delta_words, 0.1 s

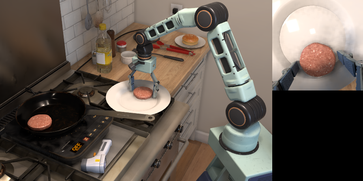R 43 892 1352, 0 100 -1, -89 0 47, 109. Camera 1878, 1 55 84, 100 -1 0

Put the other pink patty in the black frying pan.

R right 0 close 40
